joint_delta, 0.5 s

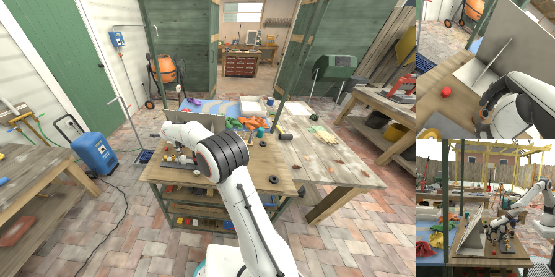R joints -40 38 81 -54 44 59, 682 427 61, 4 0 -100, 100 -2 4, 38, tips 21 37 177, 34 97 179, 9 96 178, -14 57 94, -30 56 85. Torso joints 455. Base. Head 6 40. Camera 27 168 711, 76 9 -64, 11 -99 0

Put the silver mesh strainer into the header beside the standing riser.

R500500501499498503489t500505500i500493499m500495500r500500499l500500500 B500500500
